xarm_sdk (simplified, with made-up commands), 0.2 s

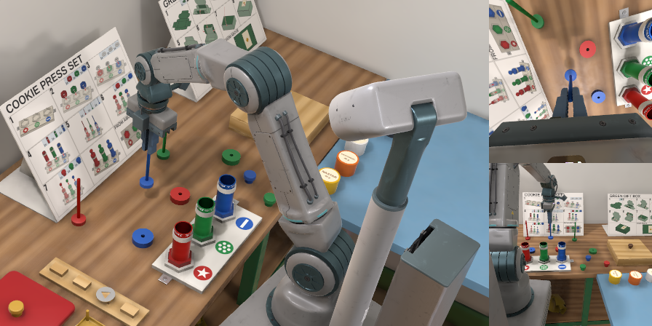R 564 -62 167, 1 -1 -100, -100 2 -1, 7. Base. Camera -344 1019 1367, 39 -65 -65, -78 -61 13
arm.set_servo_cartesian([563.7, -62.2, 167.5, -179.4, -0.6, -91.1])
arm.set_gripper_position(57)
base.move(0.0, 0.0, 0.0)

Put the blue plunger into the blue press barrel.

arm.set_servo_cartesian([520.6, -86.2, 207.4, -179.9, -0.3, -84.6])
arm.set_gripper_position(48)
